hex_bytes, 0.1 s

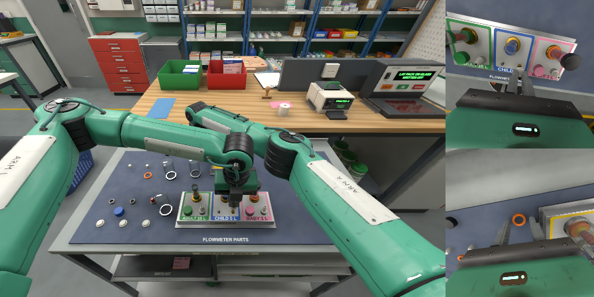R -96 544 581, 0 100 -3, 100 0 -1, 42. L 34 477 294, 0 100 1, 100 0 0, 10. Base. Head 0 41. Camera 578, 0 66 75, 100 0 0

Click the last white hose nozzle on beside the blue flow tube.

8087F68288008008009427FE7FD833800800800FFF800800800800800
